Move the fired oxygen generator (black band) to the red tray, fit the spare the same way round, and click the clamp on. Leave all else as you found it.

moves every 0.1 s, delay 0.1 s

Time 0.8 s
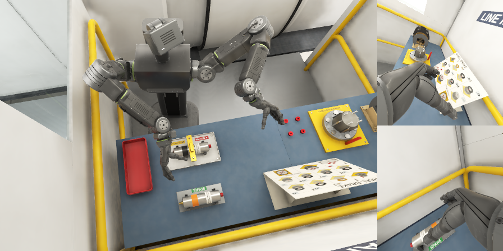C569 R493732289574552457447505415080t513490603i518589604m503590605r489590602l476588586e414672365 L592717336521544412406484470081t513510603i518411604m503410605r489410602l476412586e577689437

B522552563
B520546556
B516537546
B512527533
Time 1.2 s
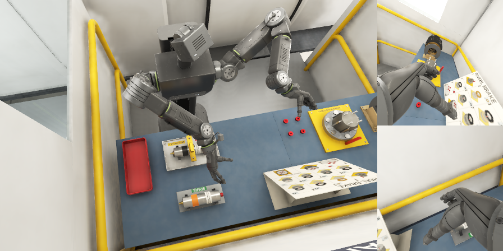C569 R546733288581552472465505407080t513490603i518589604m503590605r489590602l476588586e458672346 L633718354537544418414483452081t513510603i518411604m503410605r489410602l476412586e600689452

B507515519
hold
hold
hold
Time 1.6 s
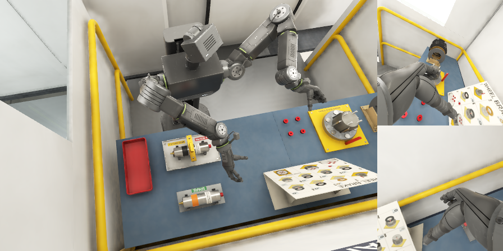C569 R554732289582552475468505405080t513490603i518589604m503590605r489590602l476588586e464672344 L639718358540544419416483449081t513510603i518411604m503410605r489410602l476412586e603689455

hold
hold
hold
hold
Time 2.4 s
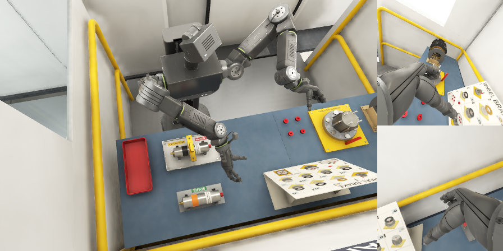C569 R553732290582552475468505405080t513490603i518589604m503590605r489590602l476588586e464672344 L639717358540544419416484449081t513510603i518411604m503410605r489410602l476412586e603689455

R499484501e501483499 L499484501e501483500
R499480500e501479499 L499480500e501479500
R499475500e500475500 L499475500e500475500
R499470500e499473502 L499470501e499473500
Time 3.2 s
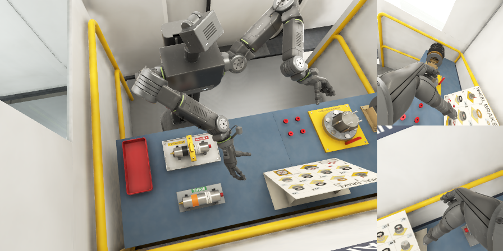C569 R553715289582552475468505405080t513490603i518589604m503590605r489590602l476588586e464657345 L639700358540544419416483449081t513510603i518411604m503410605r489410602l476412586e602674455

R499476501e500476499 L499476500e500475500
R499476501e500475500 L499475501e500475500
R499477501e501475499 L499476501e500475500
R499475500e500475500 L499474501e500475500
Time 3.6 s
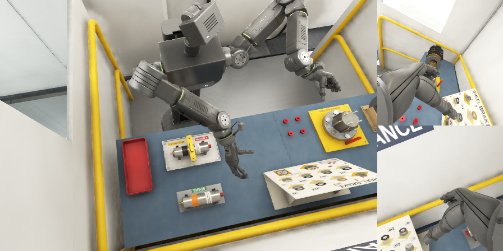C569 R553706289582552475468505405080t513490603i518589604m503590605r489590602l476588586e464648345 L639691358540544419416484449081t513510603i518411604m503410605r489410602l476412586e602665455

R499476500e500475500 L499475501e500476500
R499476500e500476500 L499476501e500476500
R499475501e500475500 L498475501e500476500
R499475501e500475500 L498475501e500475500
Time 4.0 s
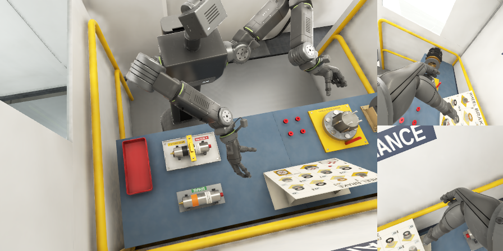C569 R553697289582552475468505405080t513490603i518589604m503590605r489590602l476588586e464639345 L639682358540544419416484449081t513510603i518411604m503410605r489410602l476412586e602656455

R499474501e500475500 L499474501e500475500
R499476501e500475499 L499476500e500475500
R499476501e500475500 L499475500e500475500
R499475501e500475500 L499475500e500475500
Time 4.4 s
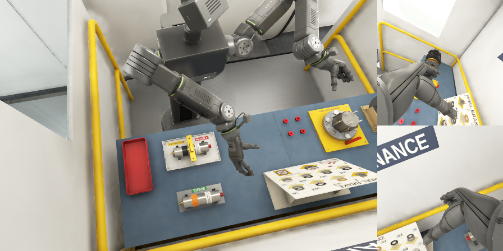C569 R553688289582552475468505405080t513490603i518589604m503590605r489590602l476588586e464630345 L639673358540544419416484449081t513510603i518411604m503410605r489410602l476412586e602647455

R499475501e500475500 L499475501e500475500
R498475501e500475500 L499476501e500475500
R498475501e500475500 L498475501e500475500
R499475500e500475500 L498475501e500475500
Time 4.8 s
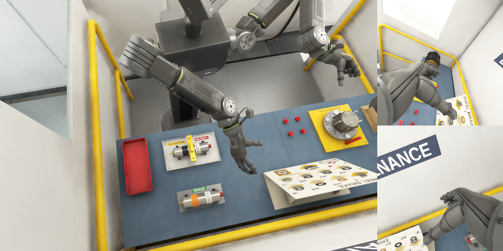C569 R553678290582552475468505405080t513490603i518589604m503590605r489590602l476588586e464619345 L639663358540544419416484449081t513510603i518411604m503410605r489410602l476412586e602636455

R499475500e500475500 L499475501e500475500
R499476501e500476499 L499476501e500475500
R499476501e500476499 L499476501e500475500
R499478501e501476499 L499477501e501476500
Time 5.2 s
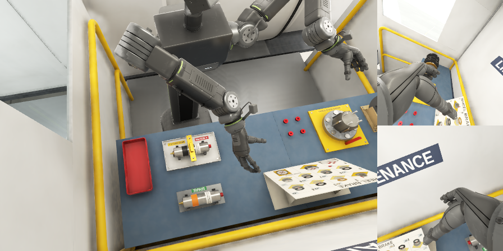C569 R553670289582552475468505405080t513490603i518589604m503590605r489590602l476588586e464612345 L639655358540544419416484449081t513510603i518411604m503410605r489410602l476412586e602629455

R499481501e502477497 L499481501e502476499
R499486501e501483497 L499486501e502482499
R499492501e500490498 L499492500e501489499
Re500496500
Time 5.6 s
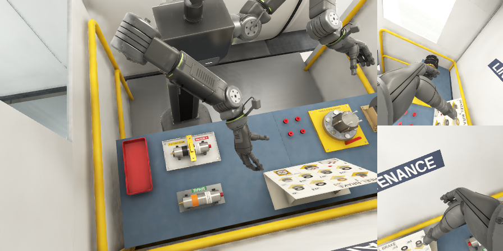C569 R553664290582552475468505405080t513490603i518589604m503590605r489590602l476588586e464604344 L639649358540544419416484449081t513510603i518411604m503410605r489410602l476412586e603621455

hold
hold
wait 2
R502501503502499499500
R507505508505498497500 L498499501
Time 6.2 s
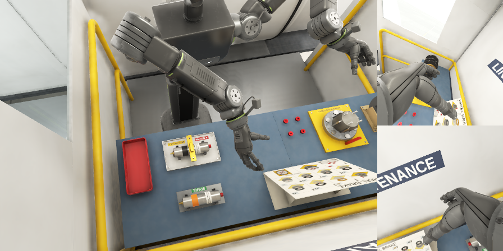C569 R553663290582552475468505405080t513490603i518589604m503590605r489590602l476588586e464604344 L639649358540544419416484449081t513510603i518411604m503410605r489410602l476412586e603620455

R515510514510497494500
R522514522516496491500e501514484
R529515529521495488500e500520478 L499500501
R534514536526494485500e499525474
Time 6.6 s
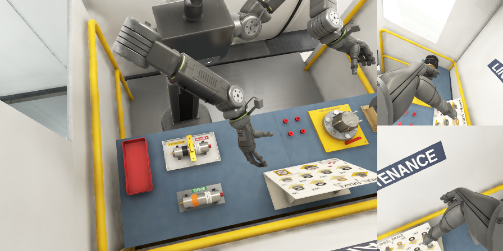C569 R558666294585549483471517406080t513490603i518589604m503590605r489590602l476588586e465606341 L639649358540544419416484449081t513510603i518411604m503410605r489410602l476412586e603620455

R538510542531493481500e500530471
R540504546536493478500e499536469
R540494548542493475500e498543467
R537482546547493472500e496550467
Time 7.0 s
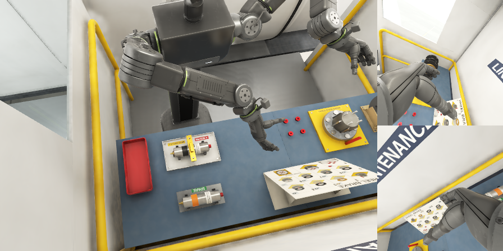C569 R574670311595529508488560421080t513490603i518589604m503590605r489590602l476588586e466620328 L639649358540544419416484449081t513510603i518411604m503410605r489410602l476412586e603620455

R532468538551494469500e494557467
R523456526555496466500e492565469
R512451513559497465500e491571473
R500458505564497466500e488578478
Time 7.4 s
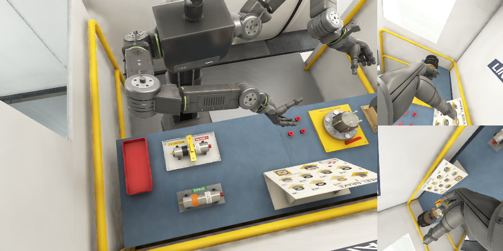C569 R585659324598490518516592464080t513490603i518589604m503590605r489590602l476588586e465635320 L639649358540544419416484449081t513510603i518411604m503410605r489410602l476412586e603620455

R488470504567495468500e489582485
R478480501569493469500e487589493
R469487493570493469500
R460492478571496469500
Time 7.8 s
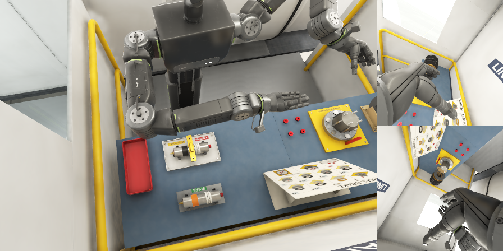C569 R583646325585447495550577540080t513490603i518589604m503590605r489590602l476588586e461662314 L639649358540544419415484449081t513510603i518411604m503410605r489410602l476412586e603620455

R451502462571499469500
R442514449571502469500
R435530439570505470500e476589542
R429548436569508472500e473581550
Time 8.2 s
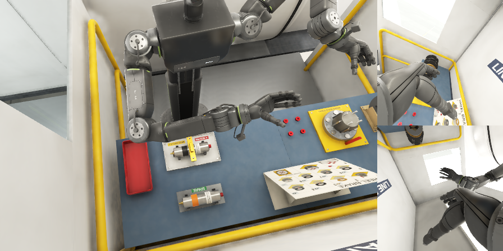C569 R567645311565446446564499577080t513490603i518589604m503590605r489590602l476588586e453693319 L639649358540544419416484449081t513510603i518411604m503410605r489410602l476412586e603619455

R424565438567511474500e472574558
R420580445564514476500
R417592456561516478500e470555569
R417600470558517480500e470545572
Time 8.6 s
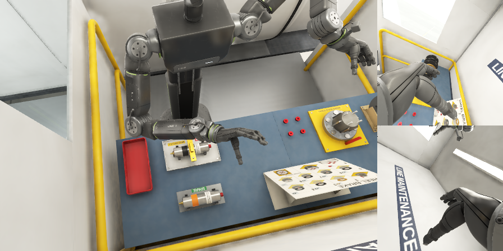C569 R540667287545492411558427537080t513490603i518589604m503590605r489590602l476588586e442719337 L639649358540544419415484449081t513510603i518411604m503410605r489410602l476412586e603620455

R418603485555518482500e470535573
R420602500551518485500e470525572
R423597513547518487500e471517569
R428590523544517489500e473509566
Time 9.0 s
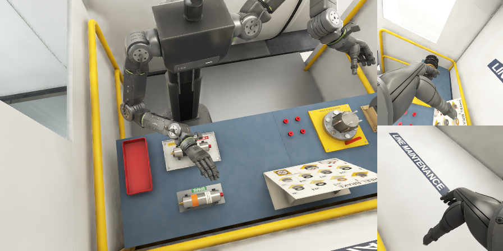C569 R508708279531550419538416462080t513490603i518589604m503590605r489590602l476588586e427734368 L639649358540544419415484449081t513510603i518411604m503410605r489410602l476412586e603620455

R434581531540517491500e475503561
R440571537536515494500e477497555
R446561540532514495500e479494550
R453550540528512496500e481491543
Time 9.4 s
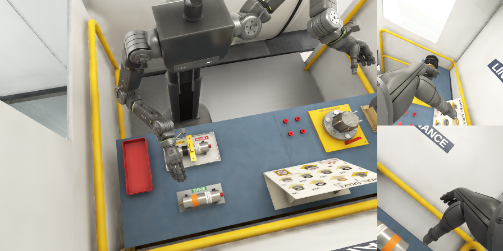C569 R484737291524581446519441421080t513490603i518589604m503590605r489590602l476588586e418734388 L639648358540544419416484449081t513510603i518411604m503410605r489410602l476412586e603620455

R460541538524511497500e484490537
R466533534520509498500e487490530
R473525529517507499500e490491524
R480518523513505500500e492493518
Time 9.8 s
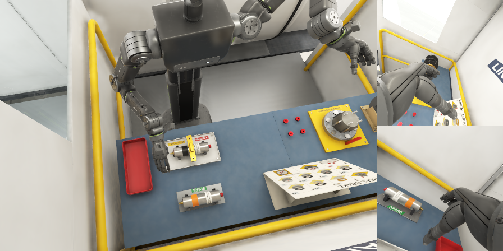C569 R470752304522592468506466406080t513490603i518589604m503590605r489590602l476588586e413730400 L639648358540544419416484449081t513510603i518411604m503410605r489410602l476412586e603620455

R487512516509504500500e495495511
R493507509
R497503504
hold
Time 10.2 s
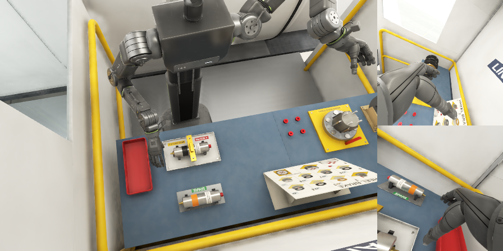C569 R466756310521595476502475403080t513490603i518589604m503590605r489590602l476588586e411729403 L639648358540544419416484449081t513510603i518411604m503410605r489410602l476412586e603620455

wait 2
Lr500501500
Li501500500r500515501l500505502
Li502500500m501500500r500540492l502528506
Lm502500500r502552467l506550491
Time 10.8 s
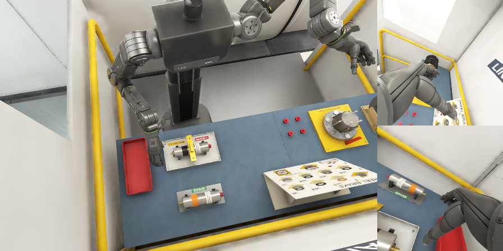C569 R465756310521595477502476403080t513490603i518589604m503590605r489590602l476588586e411729404 L639648358540544419416484449081t513510603i518411604m503410605r489414603l477414587e603620455

Lr502537454l506547467
Ll502525462
Ll501505476
Ll500499491
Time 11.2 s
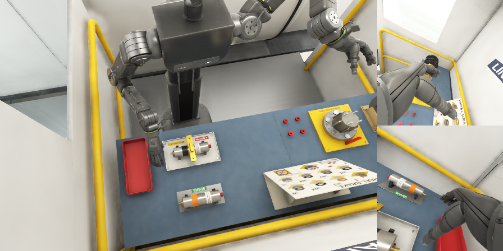C569 R465756310521595477502476403080t513490603i518589604m503590605r489590602l476588586e411729403 L639648358540544419416484449081t513510603i520411604m505410605r491466558l482468556e603620455

Lr500500498l501500496
L499504499500500502500l500499498
L499513497498501508500l501500499
L497528493497502517500
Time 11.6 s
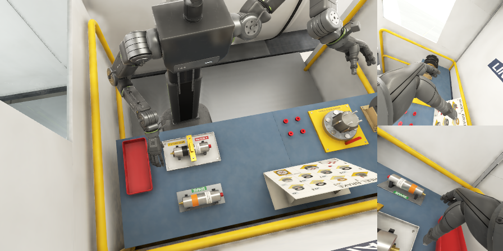C569 R465756310521595477502476403080t513490603i518589604m503590605r489590602l476588586e411729403 L638649358539544419416482449081t513511603i520411604m505410605r491466555l482467551e603620455

L492545488494503527500
L484560482492504537500
L472570475490504548500
L456576468489504557500
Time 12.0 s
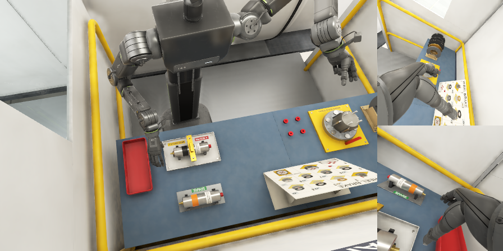C569 R465756310521595477502476403080t513490603i518589604m503590605r489590602l476588586e411729403 L633669351515547413430443457081t513511603i520411604m505410605r491466555l482468551e612631452

L438575461489504565500e534553476
L421568455489502572500e533560466
L408557451492499578500e530564456
L399544449497496582500e526566447
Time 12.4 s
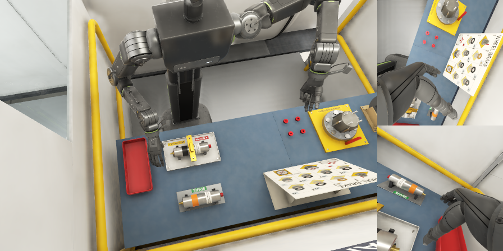C569 R465756310521595477502476403080t513490603i518589604m503590605r489590602l476588586e411729403 L606694336478530407499405469081t513511603i520411604m505410605r491466555l482468551e624651441

L394532448503493583500e518568437
L392525449512490580500e509564429
L393524452522488575500e498558420
L394528456532488567500e488550415
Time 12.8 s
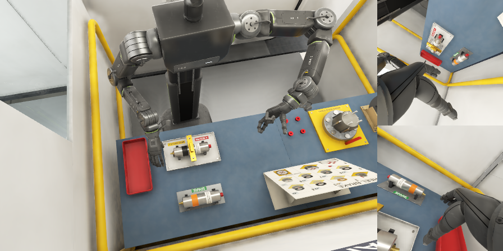C569 R465756310521595477502476403080t513490603i518589604m503590605r489590602l476588586e411728403 L574703319469511405575442469081t513511603i520411604m505410605r491466555l482468551e628669425

L395537464540488557500e478541413
L397547475547488544500e469532415
L400557489551489531500e462523419
L407564504552490518500e457514425
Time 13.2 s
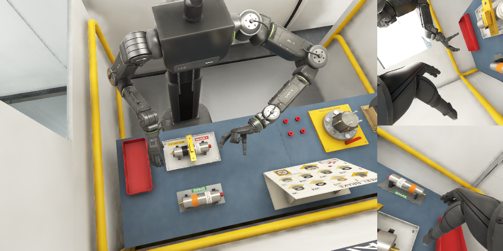C569 R465756310521595477502476403080t513490603i518589604m503590605r489590602l476588586e411729404 L537717306469536412595518474081t513511603i520411604m505410605r491466555l482468551e622685394

L418569518550492507500e453506431
L432570529546493497500e452501440
L448565534540494491500
L463557536534495487500
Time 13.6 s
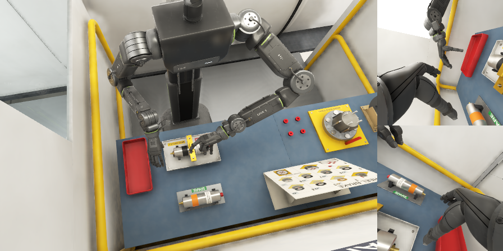C569 R465756310521595477502476403080t513490603i518589604m503590605r489590602l476588586e411729403 L509743312472578443594535502081t513511603i520411604m505410605r491466555l482468551e607689369

L476548534528496485500
L486539529521497485500
L493528523515498488500
L497518515509498492500
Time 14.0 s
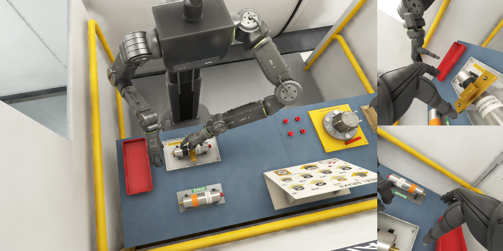C569 R465756310521595477502476403080t513490603i518589604m503590605r489590602l476588586e411729403 L500760324489595471598516515081t513511603i520411604m505410605r491466555l482468551e592686355

L500508508505499496500
L500503504502500498500
hold
hold
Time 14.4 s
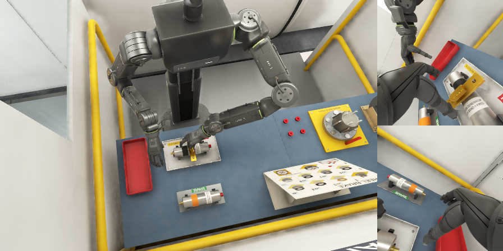C569 R465756310521595477502476403080t513490603i518589604m503590605r489590602l476588586e411729403 L500763327495597477598510517081t513511603i520411604m505410605r491466555l482468551e588685352

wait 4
L500500502
hold
hold
L500500501
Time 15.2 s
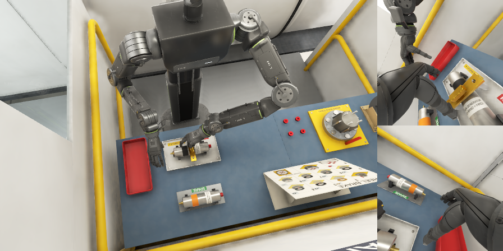C569 R465756310521595477502476403080t513490603i518589604m503590605r489590602l476588586e411729403 L500763327495597477598509517081t513511603i520411604m505410605r491466555l482468551e588685352

hold
L500501500t500498500i500504501m500502500
L501509500t500493501i500510501m500507500
L501520499t500488501i500514501m500512500
L501527499t500485501i500512500m500512500
L501528499499500500500t500487500i500511500m500512500
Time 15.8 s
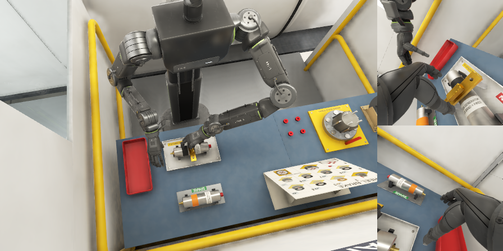C569 R465756310521595477502476403080t513490603i518589604m503590605r489590602l476588586e411729403 L500769327495597478598509517063t513499605i520425606m505422605r491466555l482468551e587689353

L501524500t500488500i500511500m500512500
L500520500t500487500i500511500m500512500
L500513501t500488500i500512500m500512500
Lt500490500i500511500m500512500
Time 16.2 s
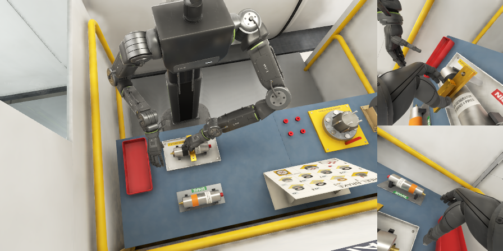C569 R465756310521595477502476403080t513490603i518589604m503590605r489590602l476588586e411729403 L501776326495597477598509517037t513485605i520437606m505435605r491466555l482468551e586694354

Lt500491500i500506500m500508500
Lt500497500i500504500m500505500
Lt500496500m500503500
Lt500494498i500505499m500504499l500500499
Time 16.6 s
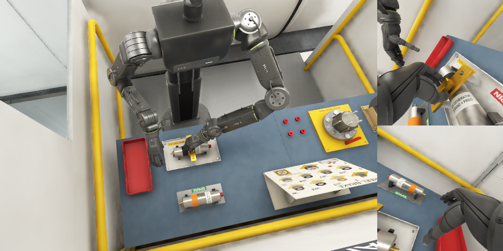C569 R465756310521595477502476403080t513490603i518589604m503590605r489590602l476588586e411729403 L501777326495597477598509517019t513477605i520446606m505445605r491466555l482468551e585695355

Lt500499500i500501500m500501500
Li500501500m500502500
Lm500505500
L501501500
L501502500t500494499i500504499m500502499
Lt502476491i498513496m499510495r500500499l500499499
Lt505463479i497520491m499518489r500500497l501500498
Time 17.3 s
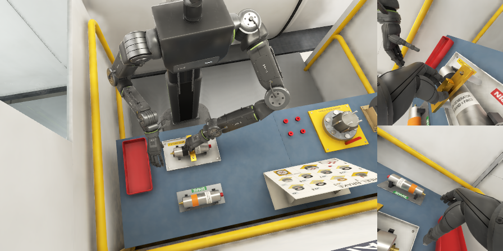C569 R465756310521595477502476403080t513490603i518589604m503590605r489590602l476588586e411729403 L500777326495597477598509517014t513475605i520448606m505448606r491466555l482468550e585695355

Lt507459473i496523488m499521487l501500498
L500499501t507461474r500500498l501500498
L500497501r500500498l501500498
L500495501r500500498l500500498
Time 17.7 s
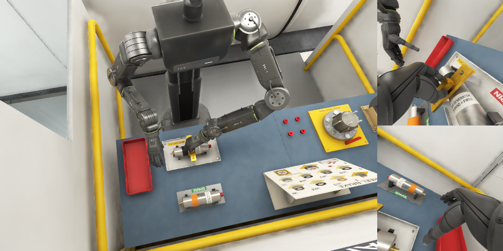C569 R465756310521595477502476403080t513490603i518589604m503590605r489590602l476588586e411729403 L501777326495597477598509517009t513471604i521449605m504449605r491466552l482467548e585695355

L500493501r500500498l500500498
L500491501
L501490501r500499498l500499498
L500492501
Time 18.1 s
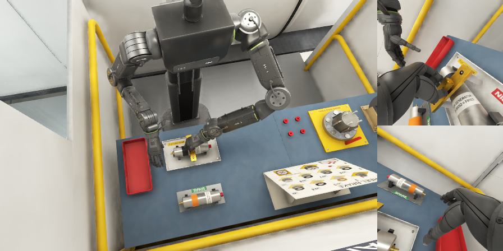C569 R465756310521595477502476403080t513490603i518589604m503590605r489590602l476588586e411729403 L501775326495597477598509517009t513471604i520449605m504449605r492466550l482467545e586694355

L500491500
L500488501t506461475i496523488r500499498l500499499
L500486502
L500489502
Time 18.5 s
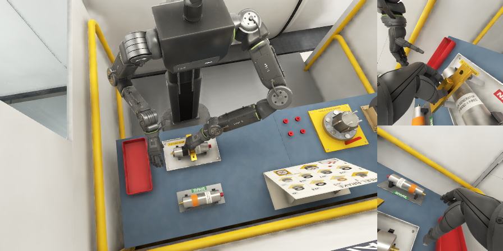C569 R465756310521595477502476403080t513490603i518589604m503590605r489590602l476588586e411729403 L501772326495597477598509517009t513471604i520449605m504449605r492465548l482466544e587691354

L500494501
hold
hold
R510505506501498499500t500501501i500499501m500498500r500498500l500499501 L510494502500499500500
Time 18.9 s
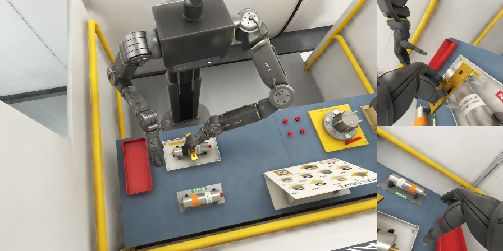C569 R465756310521595477502476403080t513490603i518589604m503590605r489590602l476588586e411729403 L501769326495597477598509517009t513471604i519449605m504449604r492465547l482465543e587689353

R522509512501496498500t500507501i500493501m500493500r500493500l500495503 L523489503500498500500t504467481i498520491m500516492r500499499l500499499
R537515519502494497500i500492501m500499500r500494500l500496502 L541489502500494500500t502473487i498516493m500513494
R547519524503492496500t500507502i500497501m500497500r500493500l500494503 L554494501500489500500t502477490i501514494m501510495
R553522526503491495500t500503500i500505499m500498500r500498500l500499501 L562498499500486500500t500480492i503513495m502508496
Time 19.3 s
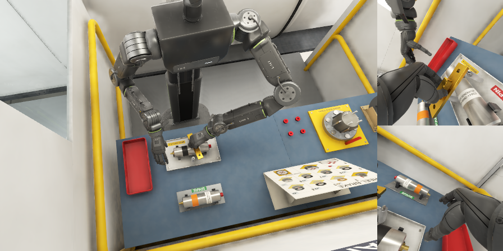C569 R474760314525595479506477403074t513496604i517579607m503586605r490584602l477583589e417731406 L510766326496597476597509522010t513471604i516448605m503450604r492464546l481465542e598686359

R553524527503490495500t500504500i500503498m500495500r500496500l500498501 L564500498501484500500t499482493i500512496m502507497
R549526525503491495500t500502499i500501499m500495500l500499500 L564501497500484500500t499483493i498511496m501507497
R541529521503492496500i500500499m500495500 L564502497500483500500t500484494i499510497m500507497
R526528514502495497500i500502499m500497500 L562505497500484500500t501485495i499508497m500507497
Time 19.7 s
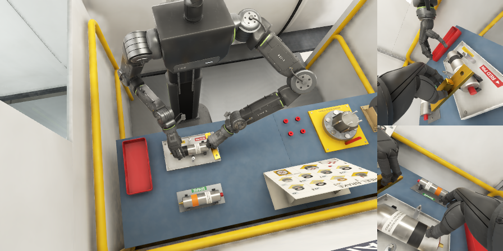C569 R490767322531594485515480403068t513500605i517580607m503582605r490580602l477580590e423733408 L530766326499597477592510538011t511473604i519450605m506449605r492464546l481464542e609686370

R512524507i500503498 L559509498500486500500
R503516503t500503500i500507498 L550518499500489499500t502486495m500506497
Rt500509501i500504499m500498500 L541526500500491499500i499506498m499506498
Rt500499500i500503498m499500500 L529534501t503486495
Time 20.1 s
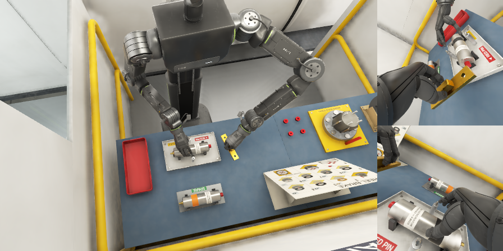C569 R497776326534593489519481404066t513500604i517580607m503579605r490579602l477577591e427735409 L552769325503597477584510553011t510473604i520450605m506449605r492464546l481464542e618685384

Rt500497500m500501500 L521537503
Rm500501500 L513533503t503486496
L508525503
Ri501503498 L505515502
